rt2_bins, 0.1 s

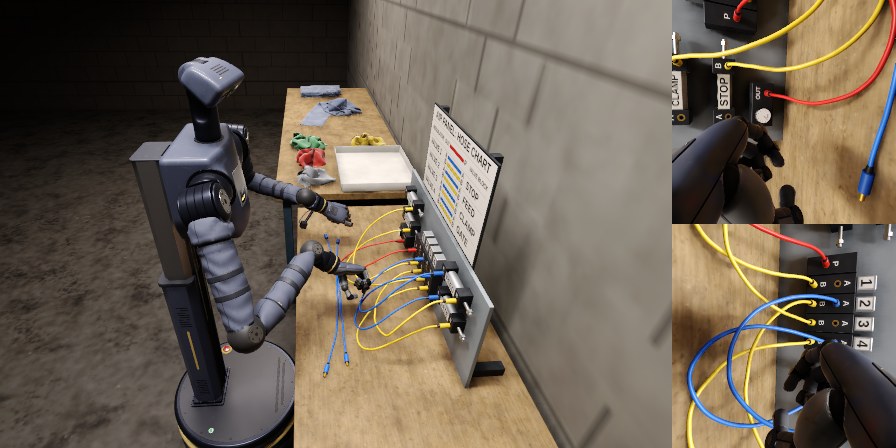R 481 -165 128, 39 -55 -74, 80 60 -2, 10, tips 17 29 106, 18 65 108, 7 43 74, -10 40 66, -21 39 60. L 466 301 102, 35 56 -75, -86 51 -2, 11, tips 18 -29 106, 18 -65 108, 6 -43 74, -10 -40 66, -22 -39 59. Base. Camera 320 -1067 989, 7 84 -54, 100 -7 1

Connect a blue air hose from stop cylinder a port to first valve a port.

0 122 116 123 130 128 116 227 128 128 128 128 128 128 128 128 128 128 128 128 128 128 128 122 132 127 129 129 143 227 128 128 128 128 128 128 128 128 128 128 128 128 128 128 128 128 128 128
